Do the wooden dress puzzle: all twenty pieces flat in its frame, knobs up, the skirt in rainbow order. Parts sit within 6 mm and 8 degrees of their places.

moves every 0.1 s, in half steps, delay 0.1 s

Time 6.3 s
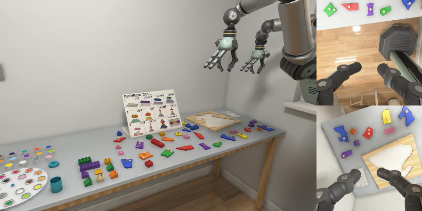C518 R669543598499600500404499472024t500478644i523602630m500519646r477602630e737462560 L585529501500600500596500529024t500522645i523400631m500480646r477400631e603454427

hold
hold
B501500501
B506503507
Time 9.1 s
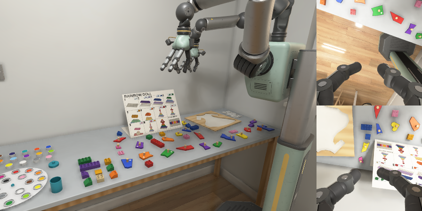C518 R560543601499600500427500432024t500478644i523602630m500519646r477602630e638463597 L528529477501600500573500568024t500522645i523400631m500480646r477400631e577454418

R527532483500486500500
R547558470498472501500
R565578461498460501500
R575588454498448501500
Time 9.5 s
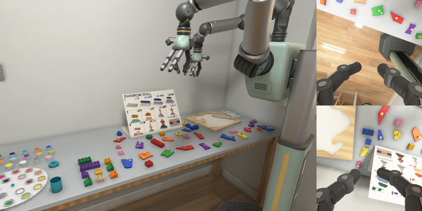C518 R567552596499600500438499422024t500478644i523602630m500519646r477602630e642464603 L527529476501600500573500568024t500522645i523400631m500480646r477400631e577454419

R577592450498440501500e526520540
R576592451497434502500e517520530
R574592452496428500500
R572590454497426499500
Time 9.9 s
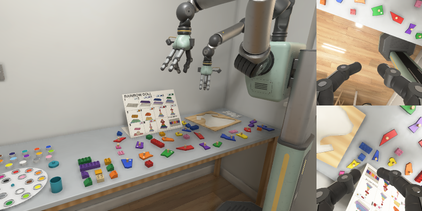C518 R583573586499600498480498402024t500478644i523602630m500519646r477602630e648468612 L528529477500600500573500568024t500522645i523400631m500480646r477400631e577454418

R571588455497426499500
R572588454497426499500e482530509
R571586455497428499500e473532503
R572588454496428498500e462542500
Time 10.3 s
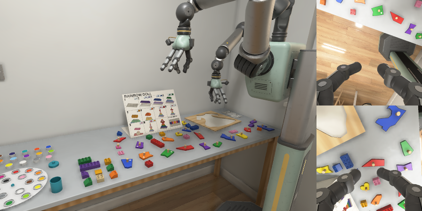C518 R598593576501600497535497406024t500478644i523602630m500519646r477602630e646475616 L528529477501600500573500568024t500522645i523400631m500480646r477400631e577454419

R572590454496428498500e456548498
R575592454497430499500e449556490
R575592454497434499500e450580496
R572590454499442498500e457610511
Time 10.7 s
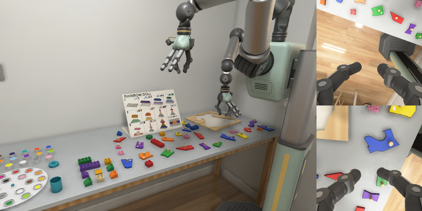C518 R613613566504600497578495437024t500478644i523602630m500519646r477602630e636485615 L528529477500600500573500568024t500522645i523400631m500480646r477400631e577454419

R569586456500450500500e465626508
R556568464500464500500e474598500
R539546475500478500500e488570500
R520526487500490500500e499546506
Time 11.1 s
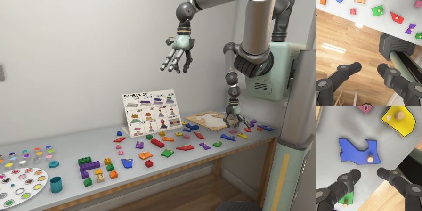C518 R626630558506600498594494466024t500478644i523602630m500519646r477602630e628508615 L528529477500600500573500568024t500522645i523400631m500480646r477400631e577454419

R511512495500496500500e504528507
R504504500e502512503
hold
hold
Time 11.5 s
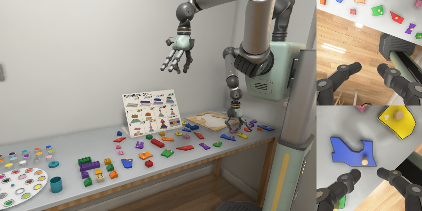C518 R628633556506600498595494469024t500478644i523602630m500519646r477602630e628516616 L528529477500600500573500568024t500522645i523400631m500480646r477400631e577454418

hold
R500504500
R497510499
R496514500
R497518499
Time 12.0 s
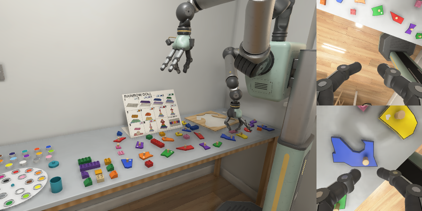C518 R627634556506600498595494469024t500478644i523602630m500519646r477602630e628516616 L528529477500600500573500568024t500522645i523400631m500480646r477400631e577454418

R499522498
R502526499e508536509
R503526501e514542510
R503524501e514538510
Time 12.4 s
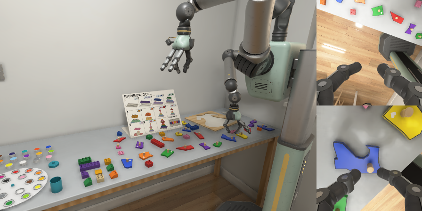C518 R626639556506600498595494469024t500478644i523602630m500519646r477602630e628522616 L528529476500600500573500568024t500522645i523400631m500480646r477400631e577454419

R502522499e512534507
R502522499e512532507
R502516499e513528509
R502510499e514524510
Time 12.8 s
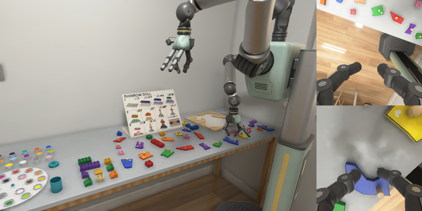C518 R626644556506600498595494469024t500478644i523602630m500519646r477602630e631530618 L528529477500600500573500568024t500522645i523400631m500480646r477400631e577454419

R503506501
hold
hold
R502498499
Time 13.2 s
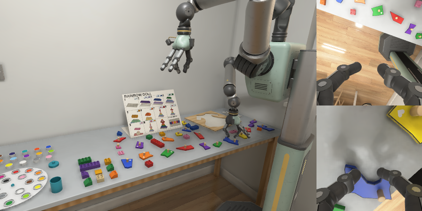C518 R626646556506600498595494469024t500478644i523602630m500519646r477602630e633533619 L528529477500600500573500568024t500522645i523400631m500480646r477400631e577454419

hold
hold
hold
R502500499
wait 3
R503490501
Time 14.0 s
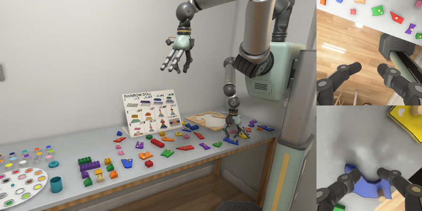C518 R626646556506600498595494469024t500478644i523602630m500519646r477602630e633533618 L528529477500600500573500568024t500522645i523400631m500480646r477400631e577454419

R503480501
R501476502
R502476499
R502476499
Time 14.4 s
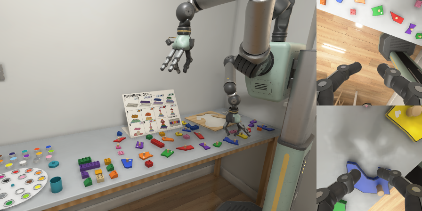C518 R626642556506600498595494469024t500478644i523602630m500519646r477602630e633531619 L528529477500600500573500568024t500522645i523400631m500480646r477400631e577454419

R503478501
hold
R502496499
hold
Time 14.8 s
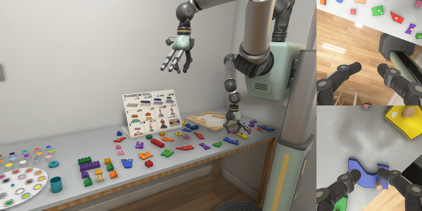C518 R626638556506600498595494469024t500478644i523602630m500519646r477602630e633528619 L528529477500600500573500568024t500522645i523400631m500480646r477400631e577454419

hold
R505498492
R504498483
R504500469
R504500462
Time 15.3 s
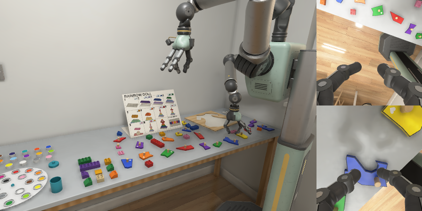C518 R626638554506600498595494469024t500478644i523602630m500519646r477602630e631528618 L528529477500600500573500568024t500522645i523400631m500480646r477400631e577454419

R505498459
R505498459498500501500
R504500466
R505500478
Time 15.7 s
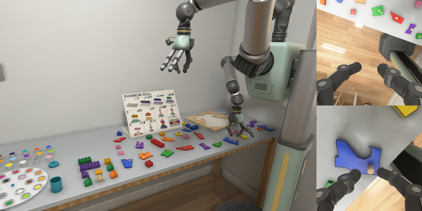C518 R627638545506600498595494469024t500478644i523602630m500519646r477602630e626531612 L528529476500600500573500568024t500522645i523400631m500480646r477400631e577454419

R502504489
R502510496
R503516501
R503518501
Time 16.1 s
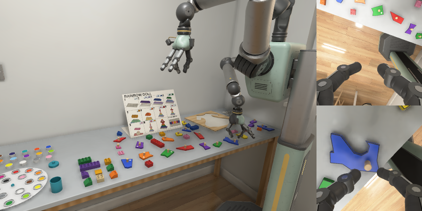C518 R627640543506600498595494469024t500478644i523602630m500519646r477602630e624533610 L528529477500600500573500568024t500522645i523400631m500480646r477400631e577454419

R503520501
R502520499
R502516499
R502512499
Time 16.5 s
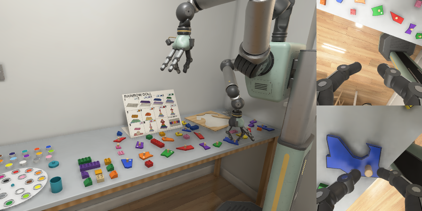C518 R627644543506600498595494469024t500478644i523602630m500519646r477602630e624537609 L528529477500600500573500568024t500522645i523400631m500480646r477400631e577454419

hold
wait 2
Rt500502500m500497500
Rt500504500m500496500
Rm500496500
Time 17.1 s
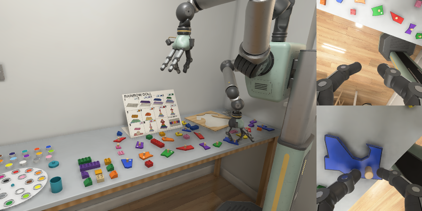C518 R627646543506600498595494469022t500479644i523602630m500518646r477602630e625538609 L528529477500600500573500568024t500522645i523400631m500480646r477400631e577454419

R503500501t500504500m500496500
Rt500504500m500496500
Rm500496500
Rt500504500m500496500
Rm500495500
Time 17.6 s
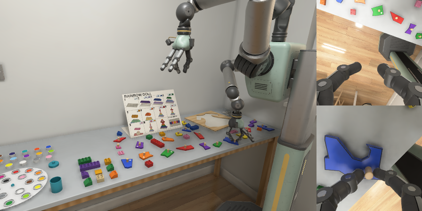C518 R627646543506600498595494469011t500484644i523602630m500512647r477602630e625538609 L528529477500600500573500568024t500522645i523400631m500480646r477400631e577454419

Rt500501500m500498499
Rt500503499i500497503m500493497r500497503
R503488501t500504498i500494505m500492496r500494505e493484497
R503466501t500505498m500492497e492470498
R502446503i500494505r500494505
R501432509500504500500i500494505r500494505
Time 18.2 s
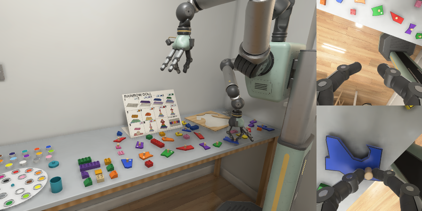C518 R627642543506600498595494469008t500485644i523597634m500511646r477597634e624535609 L528529477500600500573500568024t500522645i523400631m500480646r477400631e577454419

R497440533500516500500i500493505r500493505
R493466571500536500500i500497502r500497502
R492488598500554500500
R489496609500568500500i500498501r500498501
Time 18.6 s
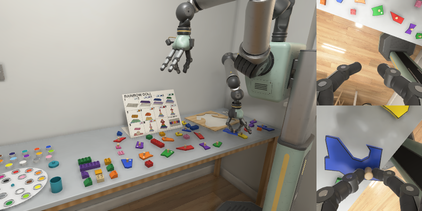C518 R626631550505600497590494456008t500485644i523590639m500511646r477590639e630525617 L528529476501600500573500568024t500522645i523400631m500480646r477400631e577454419

R488500607500574500500
R489500597500574500500i500496502r500496502e596482553
R491500589500574500500i500496502r500496502
R489500586502574499500i500496502r500496502
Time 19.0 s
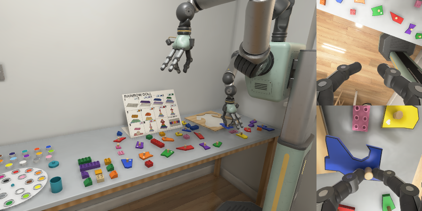C518 R623631574503600494555493417008t500485644i523588640m500511646r477588640e653521633 L528529477500600500573500568024t500522645i523400631m500480646r477400631e577454419

R490500585502574499500i500496502r500496502
R491498582500574500500
R493500578500574500500
R493500578501574502500e549496509
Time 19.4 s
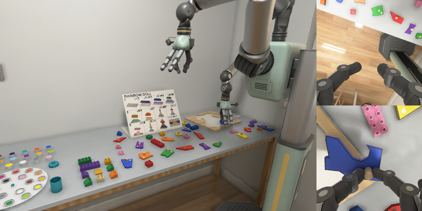C518 R620631592500600493502493400008t500485644i523584642m500511646r477584642e669520638 L528529477501600500573500568024t500522645i523400631m500480646r477400631e577454418

R492500576501574502500
R490498578500574500500
R492498576500574500500
R492500576502574499500
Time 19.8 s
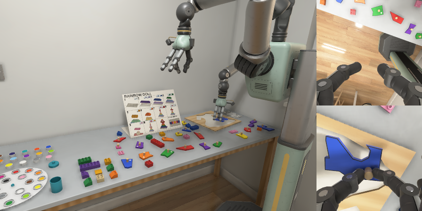C518 R618631609496600494449493415008t500485644i523583643m500511646r477583643e679520640 L528529477500600500573500568024t500522645i523400631m500480646r477400631e577454419

R490500578502574499500
R490500578500574500500e510504501
R491498582501574502500e507504500
R490498585503574501500e500506500
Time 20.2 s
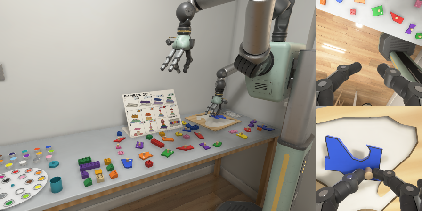C518 R616631627494600497411493455008t500485644i523583643m500511646r477583643e684522640 L528529477500600500573500568024t500522645i523400631m500480646r477400631e577455419

R490500587500574500500e493510500
R488500593500574500500e487510499
R487504601503572501500
R486516609503572501500
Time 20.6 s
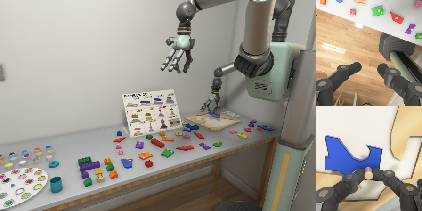C518 R614631646493600501401493510008t500485644i523583643m500511646r477583643e683523640 L528529477500600500573500568024t500522645i523400631m500480646r477400631e577454419

R488526593501560502500
R492532562501542502500
R497530533502524499500
R499518513502512499500
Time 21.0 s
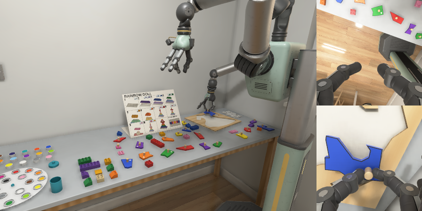C518 R611636666494600504415493552008t500485644i523583643m500511646r477583643e676529639 L528529477500600500573500568024t500522645i523400631m500480646r477400631e577454418

R501508502
hold
hold
hold
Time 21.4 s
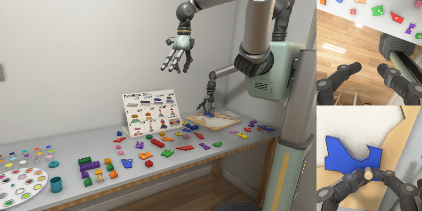C518 R611639668495600504418493556008t500485644i523583643m500511646r477583643e674531638 L528529477500600500573500568024t500522645i523400631m500480646r477400631e577454418

R503498498495502503500
R505498497492504505500
R505502497493502504500
R503506498
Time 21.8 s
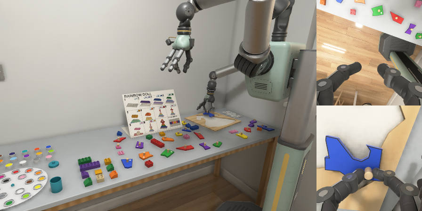C518 R611639667493600501419493558008t500485644i523583643m500511646r477583643e675531638 L528529477500600500573500568024t500522645i523400631m500480646r477400631e577454418

R502506499498500501500
R500504500
R500502500
R502504499
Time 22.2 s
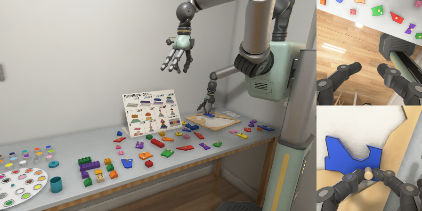C518 R611641667492600500419494558008t500485644i523583643m500511646r477583643e675532638 L528529477500600500573500568024t500522645i523400631m500480646r477400631e577454418

R503506498
R502506499
R501504502
R501504502500498500500
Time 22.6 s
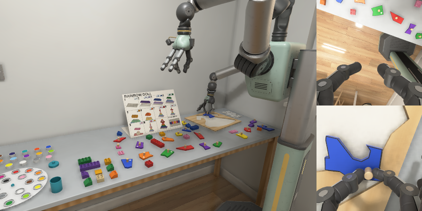C518 R611642667492600500419493558008t500485644i523583643m500511646r477583643e675533638 L528529477500600500573500568024t500522645i523400631m500480646r477400631e577454418

R501502502500496500500
R503502501500496500500
hold
hold
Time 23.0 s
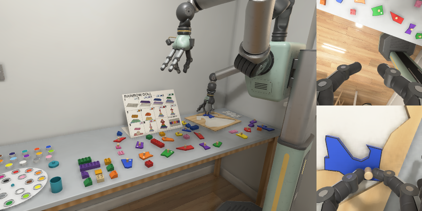C518 R611643668492600500418494556008t500485644i523583643m500511646r477583643e674534638 L528529477500600500573500568024t500522645i523400631m500480646r477400631e577454418

hold
hold
L501502497502500499500
L498508497503500498500
L496514493506498498500
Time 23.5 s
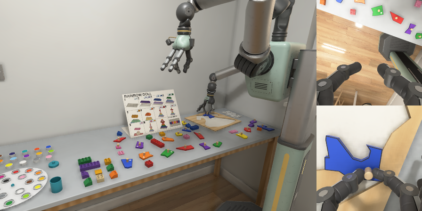C518 R611643668492600500417494556008t500485644i523583643m500511646r477583643e674534638 L528529477501600500573499568024t500522645i523400631m500480646r477400631e577455418

L493520493509498496500
L491526494511498495500
L490534495514498496500
L489544498516498495500e472554468
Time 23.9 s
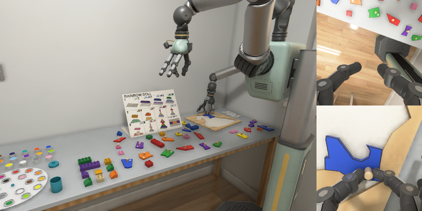C518 R611643668492600500417494556008t500485644i523583643m500511646r477583643e674534638 L526534476504600506572493569024t500522645i523400631m500480646r477400631e574459414

L488552500516498492500e465562468
L488558508518498491500e462566470
L491564515520500490500e458572472
L495570525520502490500e453580478
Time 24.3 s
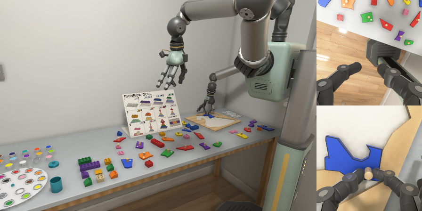C518 R611643668492600500417494556008t500485644i523583643m500511646r477583643e674534638 L523545477509598519570480568024t500522645i523400631m500480646r477400631e568472407

L499576536520504490500e448586486
L505580549517506489500e444588493
L510582560517510489500e439588506
L518582572517512489500e437588517
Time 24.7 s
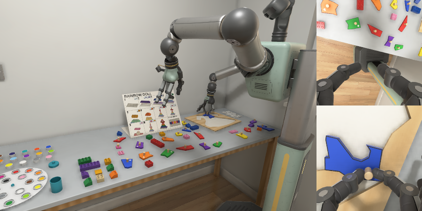C518 R611643668492600500417494556008t500485644i523583643m500511646r477583643e674534638 L523561485519593532570464562024t500522645i523400631m500480646r477400631e558490403

L527580583515514490500e435588528
L534576590512518492500e430584543
L542572594510520494500e430576557
L548566597507522496500e432566568
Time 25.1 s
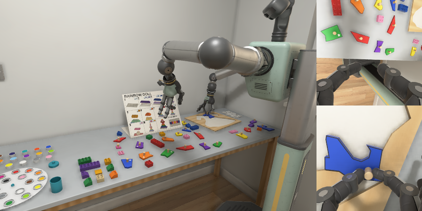C518 R611643668492600500417494556008t500485644i523583643m500511646r477583643e674534638 L528579503530587539573452549024t500522645i523400631m500480646r477400631e544509409

L554562596504524500500e433556576
Rt500505498m500494498e493500500 L558558591504526502500e438544585
L560552585502528506500e441526593
L558546575499530510500e448514597
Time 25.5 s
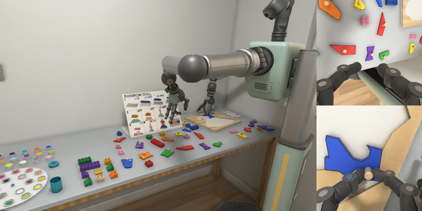C518 R611643668492600500417494556008t500485644i523583643m500511646r477583643e674534638 L539593524539585536579449533024t500522645i523400631m500480646r477400631e530521425

L555544564496530512500e453506604
L549542554494528516500e462496603
L540540543493528519500e467486604
L530538533492526522500e477476598
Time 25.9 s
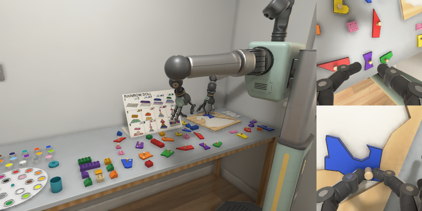C518 R611643668492600500417494556008t500485644i523583643m500511646r477583643e675534638 L550603538538589525589457515024t500522645i523400631m500480646r477400631e519523447

Re496504498 L518534524493524523500e484464593
L507530515492524524500e492460591
Re487496499 L497524509492522524500e496458583
L489520505493518526500e502456577
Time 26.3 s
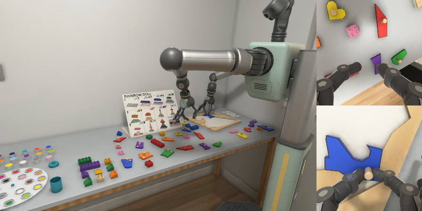C518 R611643668492600499417493556008t500485644i523583643m500511646r477583643e675534638 L554611544526596513596474499024t500522645i523400631m500480646r477400631e516516467

L479516501493516526500e505458568
L476512499493516523500e508462557
L475508497494514520500e510464548
L473504496494512520500e510466546
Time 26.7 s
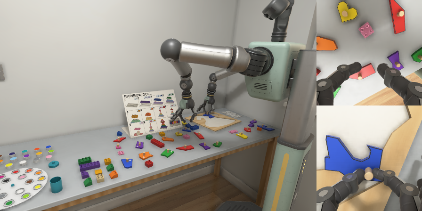C518 R611643668492600499417494556008t500486644i523583643m500511646r477583643e675533638 L549616544510599506599491487024t500522645i523400631m500480646r477400631e517507481

L475502495495508518500e510472538
L478500495497506514500e509478530
L483498496498504511500e507484522
L491498497e505490516
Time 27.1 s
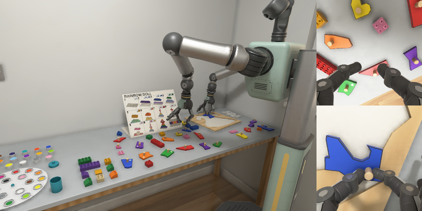C518 R611643668492600499417494556008t500485644i523583643m500511646r477583643e674533638 L543616544497600502598503481024t500522645i523400631m500480646r477400631e519500488

L496498498499502503500
hold
hold
hold
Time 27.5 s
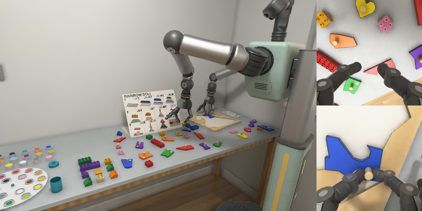C518 R611643668492600499417494556008t500485644i523583643m500511646r477583643e674533638 L542616543494600501598506479024t500522645i523400631m500480646r477400631e519498490

hold
L501500497
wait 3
Rt500502499m500497499
Rt500499500m500500501
Rm500501500
Rt500499500
Rt500499500m500501499
Rt500498500m500502500
Rt500495500i500502499m500506500r500502499
Rt500494500i500511494m500507500r500511494
Rt500496501i500513492r500513492
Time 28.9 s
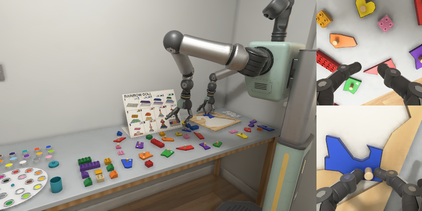C518 R611643668492600499417494556017t500481644i523584642m500516647r477584642e674533638 L542616543494600501598506479024t500522645i523400631m500480646r477400631e519499490

Ri500512491r500512491
R502484499i500508493r500508493
R502464499i500509492r500509492
R498446494
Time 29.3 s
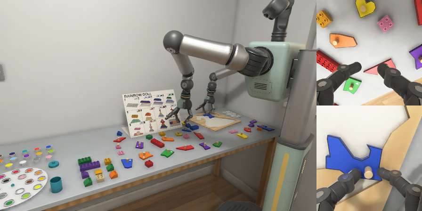C518 R611641668492600500417493556024t500478645i523595635m500520647r477595635e675533638 L542616543494600501598506479024t500522645i523400631m500480646r477400631e519499490

R496438483500498500500i500507494r500507494
R488450455502494499500i500504496r500504496
R475472421502488499500i500504496r500504496
R464490392502480499500e480494499
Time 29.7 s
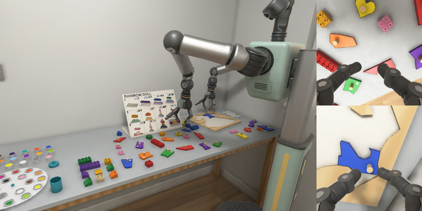C518 R609631662492600500416493553024t500478645i523600631m500520647r477600631e679527639 L542616543494600501598506479024t500522645i523400631m500480646r477400631e519499490

R461496380501474497500i500502498r500502498e471498495
R462496377501472497500e460504493
R461496376500468500500e451502491
R460498378500468500500e442502487 L501500497
